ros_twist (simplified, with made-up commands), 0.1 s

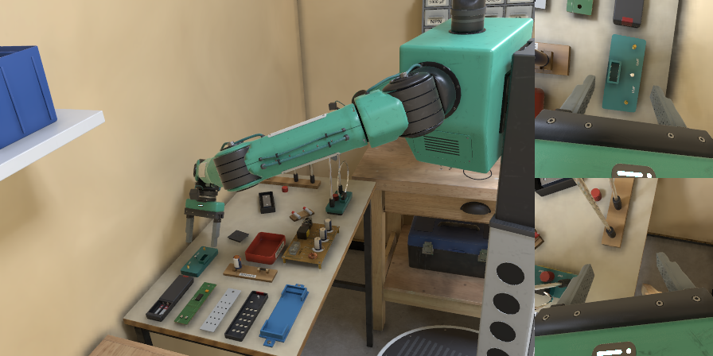R 570 -213 123, 45 32 -84, 58 -81 0, 88. L 664 394 64, -11 46 -88, 97 23 0, 77. Base. Camera -338 1208 887, 59 -67 -45, -78 -61 -11

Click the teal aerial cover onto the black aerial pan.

right_twist: {linear: {x: 0.000, y: 0.000, z: 0.000}, angular: {x: 0.00, y: 0.00, z: 0.00}}
right_gripper: {position: 0.088}
left_twist: {linear: {x: -0.016, y: 0.057, z: -0.110}, angular: {x: 0.00, y: 0.00, z: 0.00}}
left_gripper: {position: 0.075}
cmd_vel: {linear: {x: 0.000, y: 0.000}, angular: {z: 0.00}}
